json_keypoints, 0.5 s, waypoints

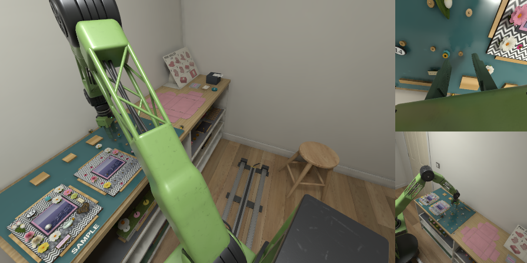R 839 -91 59, -1 0 -100, -67 74 1, 45. Base. Camera -3 132 671, 52 -58 -63, -74 -67 0
{"arm": {"points": [839.9, -91.3, 178.8, 861.0, -115.4, 58.6, 817.1, -67.0, 59.0]}, "base": [0.0, 0.0, 0.000]}

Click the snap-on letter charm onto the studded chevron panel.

{"arm": {"points": [933.2, -135.9, 170.2, 947.3, -165.7, 50.3, 918.6, -107.1, 50.1]}, "base": [0.0, 0.2, 0.000]}
